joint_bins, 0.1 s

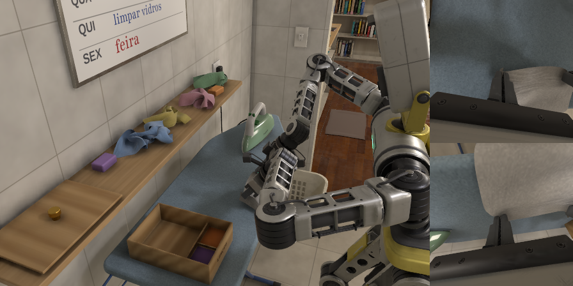R joints 110 31 -125 125 -129 62 -78, 446 -98 930, 57 6 -82, -10 99 0, 2. L joints 82 32 -93 119 -134 77 -103, 455 45 930, 55 -15 -82, -27 -96 0, 2. Torso joints 406. Base. Camera 236 941 1653, 30 -81 -50, -94 -33 -2

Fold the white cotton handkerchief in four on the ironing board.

127 127 128 122 130 125 123 7 128 126 128 121 130 125 124 11 128 128 128 128
